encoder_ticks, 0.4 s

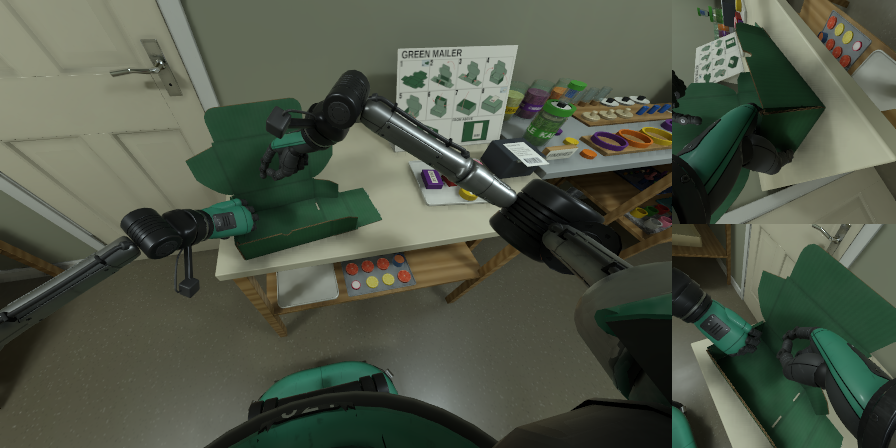R joints 66 32 -55 106 62 -74 31, 498 12 149, -15 18 -97, 82 58 -2, 0, tips 33 78 95, 29 109 122, 5 40 64, -10 38 59, -22 37 55. L joints 36 56 -49 118 42 -43 -38, 511 144 25, 62 17 -76, -18 98 7, 6, tips 14 -37 124, 20 -58 124, 4 -58 124, -13 -57 122, -27 -59 109. Torso joints 234. Base. Head -11 45. Camera 137 -16 477, 59 -14 -79, -19 -98 3
2797,2411,1419,3255,2751,1207,2397,0,33,78,95,29,109,122,5,40,64,-10,38,59,-22,37,55,2461,2686,1485,3395,2525,1553,1613,6,14,-37,124,20,-58,124,4,-58,124,-13,-57,122,-27,-59,109,234,0,0,2048,1922,2559

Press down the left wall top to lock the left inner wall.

2882,2215,1367,3103,2700,1029,2672,0,33,78,95,28,109,122,5,39,65,-10,38,59,-22,37,55,2461,2686,1485,3393,2527,1555,1611,0,16,-42,122,20,-55,123,4,-56,124,-12,-56,121,-27,-59,109,234,0,0,2048,1923,2559
